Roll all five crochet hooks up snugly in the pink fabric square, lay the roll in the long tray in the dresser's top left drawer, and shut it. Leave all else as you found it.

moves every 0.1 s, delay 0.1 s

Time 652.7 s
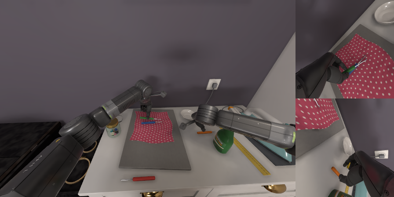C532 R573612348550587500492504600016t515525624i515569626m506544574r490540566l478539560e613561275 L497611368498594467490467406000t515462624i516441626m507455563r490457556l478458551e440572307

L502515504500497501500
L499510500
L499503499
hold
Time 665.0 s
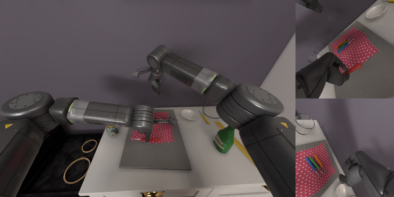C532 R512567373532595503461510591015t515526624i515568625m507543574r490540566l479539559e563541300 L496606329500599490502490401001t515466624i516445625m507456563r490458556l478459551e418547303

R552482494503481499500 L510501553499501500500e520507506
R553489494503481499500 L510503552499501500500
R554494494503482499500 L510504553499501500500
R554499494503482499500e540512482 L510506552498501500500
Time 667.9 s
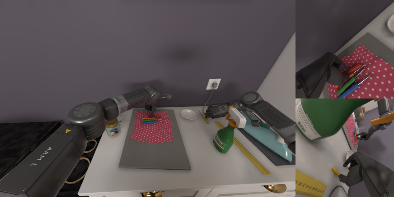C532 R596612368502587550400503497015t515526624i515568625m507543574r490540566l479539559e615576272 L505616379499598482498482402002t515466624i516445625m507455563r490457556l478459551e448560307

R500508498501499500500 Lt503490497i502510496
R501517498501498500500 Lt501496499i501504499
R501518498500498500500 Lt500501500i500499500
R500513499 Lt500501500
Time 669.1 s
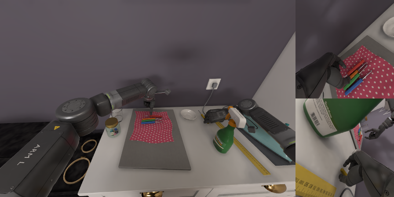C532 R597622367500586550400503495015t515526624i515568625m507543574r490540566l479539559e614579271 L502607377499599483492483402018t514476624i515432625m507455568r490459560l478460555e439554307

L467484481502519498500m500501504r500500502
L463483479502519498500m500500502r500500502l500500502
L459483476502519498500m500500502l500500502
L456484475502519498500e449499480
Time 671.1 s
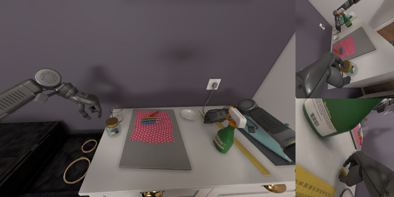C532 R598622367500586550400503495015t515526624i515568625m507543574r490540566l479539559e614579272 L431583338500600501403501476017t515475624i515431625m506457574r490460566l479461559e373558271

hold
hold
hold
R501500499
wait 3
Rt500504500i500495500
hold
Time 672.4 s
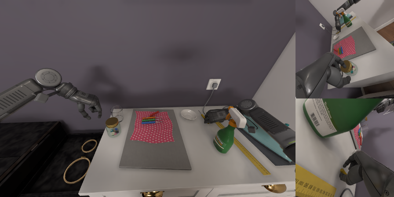C532 R598622367500586550400503495009t515530624i515565626m507543574r490540566l479539559e614579272 L431583339500600500403500476017t515475624i515431625m506457574r490460566l479461559e373558271

Rt500503500i501493499
Rt500503500i501494500
Rt500504500i501495500
Rt499500500i500498499
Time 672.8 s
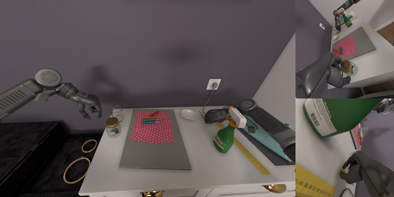C532 R598622368500586550400503495002t515534624i516559626m507543574r490540566l479539559e614579272 L431583339500600500403500476017t515475624i515431625m506457574r490460566l479461559e373558271

Rt500504498i501494497m500500499
Rt501509497i502489496m500500497r500500497l501501498
Rt501513496i502487496
Ri502488496m500500497r500500497l501501497
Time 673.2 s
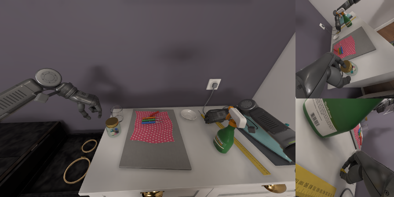C532 R598622368500586550400503495001t515535624i516558625m507543573r490541565l479539559e614579272 L431583339500600500403500476017t515475624i515431625m506457574r490460566l479461559e373558271

Rm500500497r500500497
Rm500500497l500500498
Rm500500497r499500497l500500498
Rm500500497l500500498
Rt502511497m500500497r500501497l500501498
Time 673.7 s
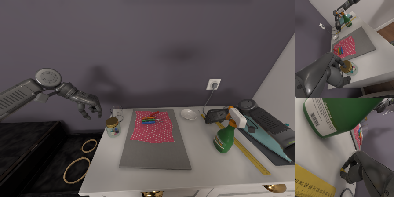C532 R598622368500586550400503495000t515536624i516557625m507544568r490540560l479540554e614579272 L431583339500600500403500476017t515475624i515431625m506457574r490460566l479461559e373558271

hold
R500493499t502511496m500500497r500501498l500501498
R500482499
R499468500t501509497i501490497m500501498r499501498
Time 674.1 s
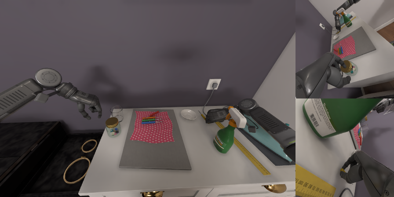C532 R598621367500587550400503495000t515535624i516557625m507544564r490541557l478541552e614579272 L431583339500600500403500476017t515475624i515431625m506457574r490460566l479461559e373558271

R496458499t501505498i501494498l500501499
R491451499t501504499i501496499m500501501r500501500l501500500
R487448499m500500502r500500501l501500501e500478505
R481448499r500500502e498477506
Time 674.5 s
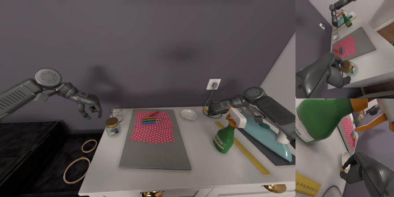C532 R595603367500586550400503495002t515534624i516557625m507545564r490542556l479542551e615573273 L431583338500600500403500476017t515475624i515431625m506457574r490460566l479461559e373558271

R475451499l500499501
R468454499
R463459499
R459464499
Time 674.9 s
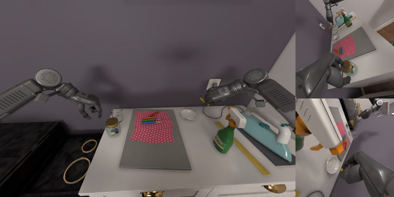C532 R584583368500586550400503495001t516534624i516558626m507545565r490542558l478541553e614565276 L431584339500600500403500476017t515475624i515431625m506457574r490460566l479461559e373558271

R455469499
R451474498500502500500e488487512
R449480498500505500500e489488510
R450484498501509501500
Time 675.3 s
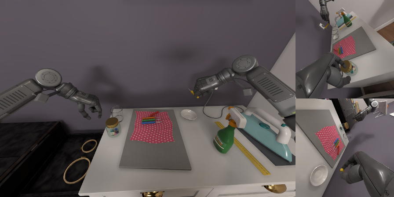C532 R564570367502587550400504497001t516534624i516558626m507545565r490542558l478541553e609559280 L431584338500600500403500476017t515475624i515431625m506457574r490460566l479461559e373558271

R454489499501514501500
R459494499501518501500
R460497498501519501500
R461499499500519501500
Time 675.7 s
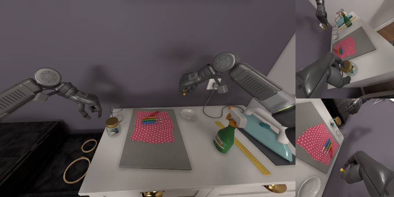C532 R545566367512586549402503519001t516535624i516558626m507545565r490542558l478541553e604555284 L431583338500600500403500476017t515475624i515431625m506457574r490460566l479461559e373558271

R461501499500519501500
R461504499501519501500e477489514
R461506499501519501500e475490514
R463507499500519501500e471492515
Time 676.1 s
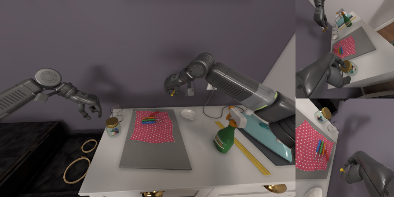C532 R528568367525586545411502546001t516534624i516558626m507545565r490542558l478541553e596552290 L431583338500600500403500476017t515475624i515431625m506457574r490460566l479461559e373558271

R465511499500519501500e467494516
R465512500501519500500
R467516499501519500500t501505499m500500501
R468518499500519501500l500500501
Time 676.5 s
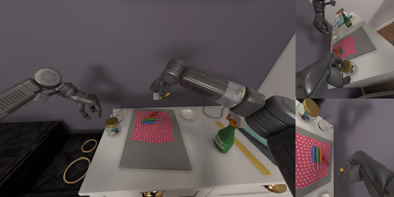C532 R513573367536586536427502569001t516535624i516558626m507545565r490542558l478541553e583548296 L431583338500600500403500476017t515475624i515431625m506457574r490460566l479461559e373558271

R470520500500519501500
R473522500501519501500
R475525500501519500500
R478526500501519500500
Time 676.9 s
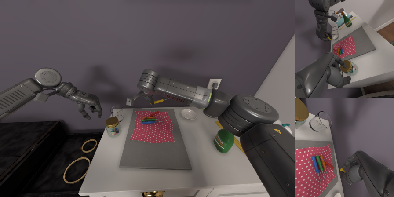C532 R501583367544586525450501587001t516535624i516558626m507545566r490542558l478541553e565550301 L432583338500600500403500476017t515475624i515431625m506457574r490460566l479461559e373558271

R480528500501519501500
R482532500500519501500e459513500
R485535500500518500500e460515498
R489538499501515500500e464519498
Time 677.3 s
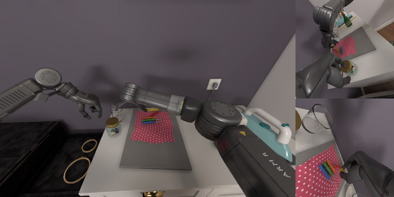C532 R492596367549587511476501597001t516535624i516558626m507545566r490542558l478541553e548555302 L432583338500600500403500476017t515475624i515431625m506457574r490460566l479461559e373558271

R492542499501511500500l501500500
R496538500501506500500
R499528499
R501515499
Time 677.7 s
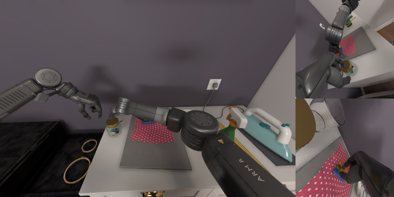C532 R489613367550586505490500600001t516535624i516558626m507545566r490542558l478541553e537564301 L432583338500600500403500476017t515475624i515431625m506457574r490460566l479461559e374558271

R501506498
hold
hold
hold
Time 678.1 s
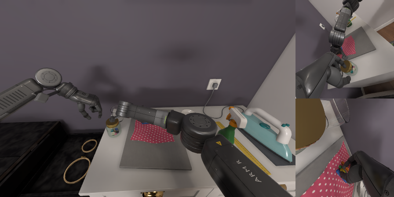C532 R489616367550586505490499600001t516535624i516558626m507545566r490542558l479541553e537567301 L432583338500600500403500476017t515475624i515431625m506457574r490460566l479461559e374558271

hold
hold
R502499499t502506498i501494498
Rt502507498i501493498l500500499
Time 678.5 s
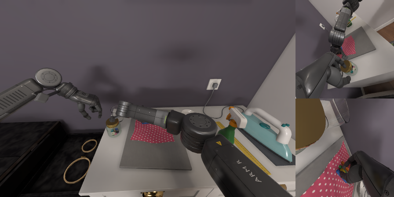C532 R489616367550586505490499599001t516535624i516558626m507545566r490542558l479541553e537567301 L432583338500600500403500476017t515475624i515431625m506457574r490460566l479461559e374558271

Rt502508498i501492497m500500498r500500499l500501499
Rt501509497i501490496r500501498l500501498
Rt501510497i501489496
Rt501506498i501494498m500500499
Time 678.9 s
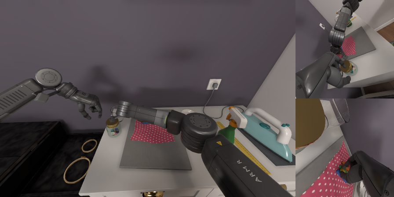C532 R489616367550586505490500599001t516535624i516557625m507545564r490543557l478541552e537567301 L432583338500600500403500476017t515475624i515431625m506457574r490460566l479461559e374558271

Rt501503499i500497499
Rt500501500i500499500
Rt500499500i500501500m500500501
hold
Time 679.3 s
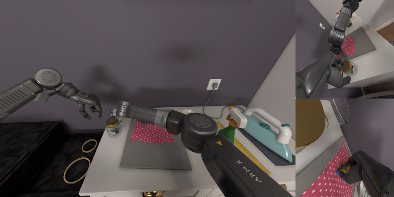C532 R489616367550586505490500599002t516534624i516558625m507545564r490543556l478542551e537567301 L432583338500600500403500476017t515475624i515431625m506457574r490460566l479461559e374558271

Rt500499500i500502500
Rt500498500i499502500
Rt500494500i499507500m500500501r500499502l500500501
Rt500492500i499511500m500500502r500500503
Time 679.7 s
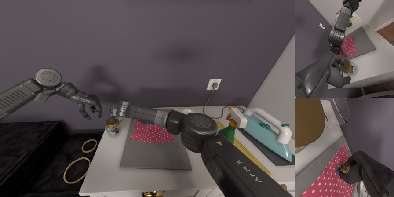C532 R489616367550586505490500599005t516532624i516560625m507545565r490543556l478542551e537567301 L432583338500600500403500476017t515475624i515431625m506457574r490460566l479461559e374558271

Rt500495500m500497505r500498505l501498505
Ri500504500m499498505r500499503l500499503
Rm499500503l501498505
Ri500499500m500500502r500500502l501499504
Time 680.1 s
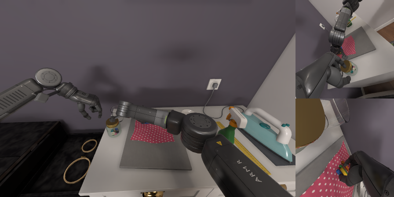C532 R489616367550586505490500599015t516526624i515569625m506542570r490541561l478540555e537567301 L432583338500600500403500476017t515475624i515431625m506457574r490460566l479461559e374558271

Rm500500502l501499503
Rm500500502r500500502l500500502
R501498499m500500502r500500502
R501497499m500500502r500500502
R501495499m500501502
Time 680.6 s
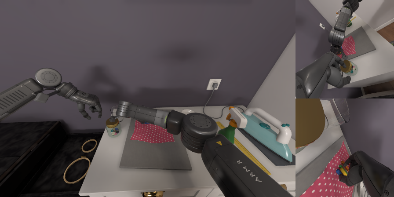C532 R489616367550586505490500599015t516526624i515569625m506542572r490541564l478539559e537567301 L432583338500600500403500476017t515475624i515431625m506457574r490460566l479461559e374558271

R502487499499500501500r500499501
R504480501499498502500r500499501
R509483506498494506500
R514491510496490509500
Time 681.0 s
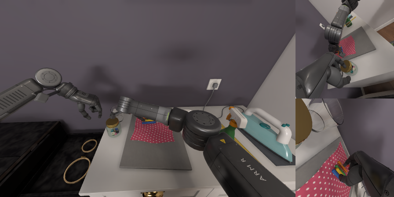C532 R490611368548588506487501599015t516526624i515569625m506543574r490540566l478539560e539564301 L432583338500600500403500476017t515475624i515431625m506457574r490460566l479461559e374558271

R519495515495487511500
R522497518495486512500e535501502
R524498520496487513500
R525498521496487513500
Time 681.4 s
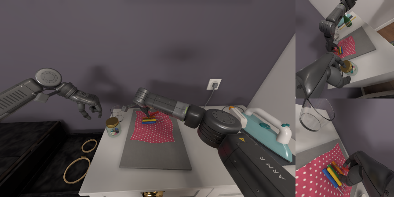C532 R497609375532595506469504595015t516526624i515569625m506543574r490540566l478539560e553564303 L432583338500600500403500476017t515475624i515431625m506457574r490460566l479461559e373558271

R525499521495486512500
R524500521495486512500
R522501519496486513500
R519502516496487512500
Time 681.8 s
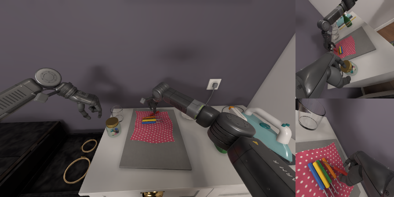C532 R506610384513599504449504586015t516526624i515569625m506543574r490540566l478539560e563567302 L432583338500600500403500476017t515475624i515431625m506457574r490460566l479461559e373558271

R515502512497490509500
R509503507498492506500
R505501502499496503500
hold
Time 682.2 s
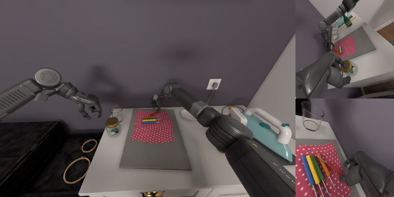C532 R511611389500600500438500578015t516526624i515569625m506543574r490540566l478539560e562570302 L431583338500600500403500476017t515475624i515431625m506457574r490460566l479461559e373558270

hold
R502499499500500500500
hold
hold
hold
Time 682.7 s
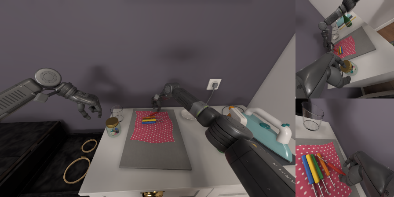C532 R511611389500600500438500578015t516526624i515569625m506543574r490540566l478539560e562570302 L431583338500600500403500476017t515475624i515431625m506457574r490460566l479461559e373558270

hold
R500498498
hold
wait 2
R502506500500502501500
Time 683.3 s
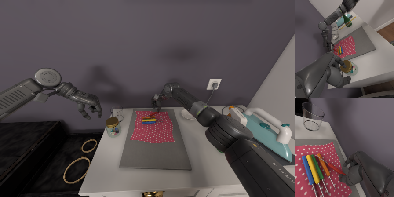C532 R511611389500600500438500578015t516526624i515569625m506543574r490540566l478539560e562570302 L432583338500600500403500476017t515475624i515431625m506457574r490460566l479461559e373558270

R502512502500504501500
R502513502500504500500
R501510500
R501508499501501500500
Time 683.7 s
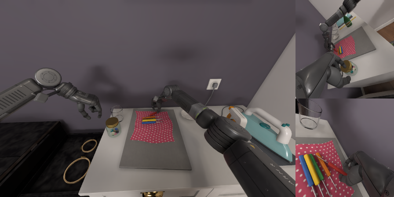C532 R511615390500600500441500581015t516526624i515569625m506543574r490540566l478539560e561572302 L431583338500600500403500476017t515475624i515431625m506457574r490460566l479461559e373558270

R501507499
hold
hold
hold
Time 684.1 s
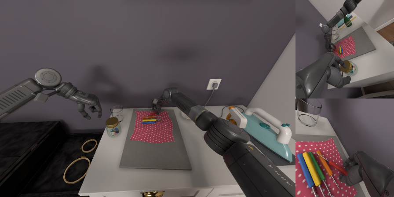C532 R511619390500600500442500581015t516526624i515569625m506543574r490540566l478539560e561573301 L432583338500600500403500476017t515475624i515431625m506457574r490460566l479461559e373558270

hold
Rt500502500i500498500
Rt499504500i500496500
Ri500496500
Rt500504500i500495500
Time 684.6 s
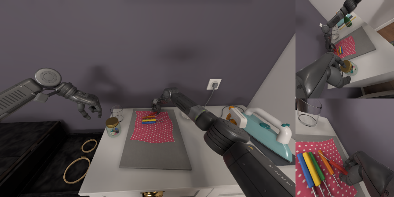C532 R511619390500600500441500581011t515528624i515566625m506543574r490540566l478539560e561573301 L432583338500600500403500476017t515475624i515431625m506457574r490460566l479461559e373558270

Rt500504500i500495500
Ri500495500
Rt500504500i501495500
Rt500504500i501495500
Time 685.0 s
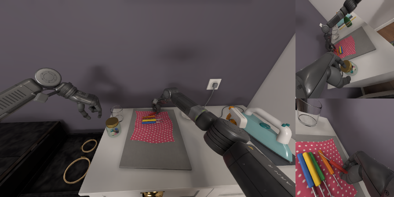C532 R511619390500600500441500581004t515533624i515560625m506543574r490540566l478539560e561573301 L432583338500600500403500476017t515475624i515431625m506457574r490460566l479461559e373558270

Rt500504500i501495500
Rt500502499i500497499
Rt501506498i501493497m500500498r500500498l500500499
Rt501511496i502489495m500500497r500500497l501500497
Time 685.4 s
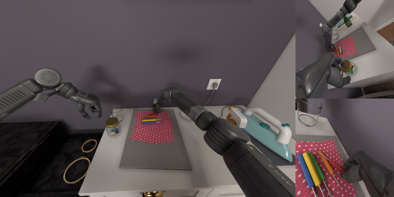C532 R511618390500600500441499581002t515534625i516558626m506543574r490540566l478539560e561573301 L432583338500600500403500476017t515475624i515431625m506457574r490460566l479461559e373558270

Rt501512496i502489496m500500497r500500497
Rt501512496i502489496m500500497r500500497l501501497
R501499498m500500497r500500497
Rm500500497r500500497l500500498
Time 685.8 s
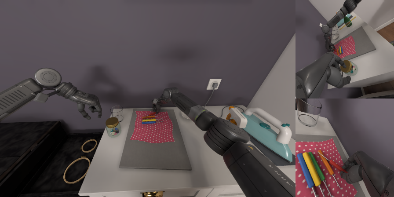C532 R511619390500600500441500581000t515535624i517557625m507544570r490540562l479540556e561573301 L432583338500600500403500476017t515475624i515431625m506457574r490460566l479461559e373558270

Rm500500497r500500497l500500498
hold
R501497499m500500497r500501497l500501498
R501492498499501500500
R501486496498504500500m500500497l500501498
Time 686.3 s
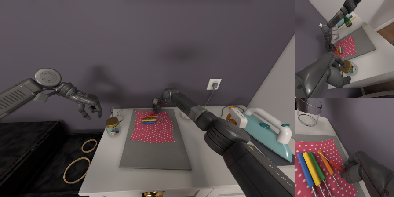C532 R511618390500600500442500581000t515535624i517557625m507544566r490540558l479540553e561573301 L432583338500600500403500476017t515475624i515431625m506457574r490460566l479461559e373558270

R501486492496508498500
R502489488494513497500m500501498r499501499l500501499
R502492486492515497500e501488500
R502494485492516497500
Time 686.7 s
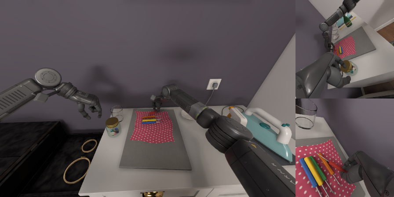C532 R511614387502600494452506587000t515536624i517557625m507544563r490541557l478541551e562570302 L432583338500600500403500476017t515475624i515431625m506457574r490460566l479461559e373558270

R502496484492517497500r500502499
R503499483491517497500
R503500484492515497500
R502501486493512497500
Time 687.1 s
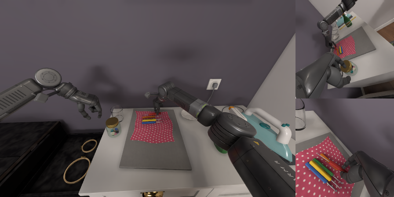C532 R512613380503598481475519595000t515536624i517557625m507545563r490543556l478542551e563567302 L431583338500600500403500476017t515475624i515431625m506457574r490460566l479461559e373558270

R501505490496508498500
R501507495498504499500
hold
R501501499
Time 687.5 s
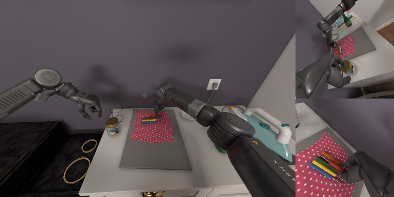C532 R513615376503597474488526596000t515536624i517557625m507545563r490543556l478542551e562567302 L432583338500600500403500476017t515475624i515431625m506457574r490460566l479461559e373558271

hold
hold
hold
Re496507500
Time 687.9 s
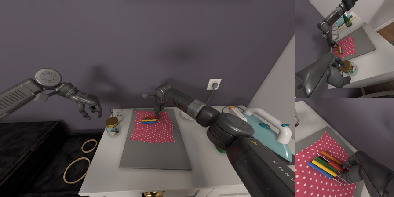C532 R513615376503597474488526596000t515536624i517557625m507545563r490543556l478542551e562567302 L432583338500600500403500476017t515475624i515431625m506457574r490460566l479461559e373558270

Re494515499
Rt503511496i501489496e492518499
Re491518498
Re489517498
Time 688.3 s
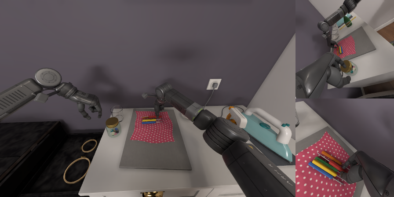C532 R512615376503597474488526596000t515536624i517557625m507545563r490543556l478542551e560572302 L432583338500600500403500476017t515475624i515431625m506457574r490460566l479461559e373558270

Re488517497
Re487515497
Re485515497
Re484513497
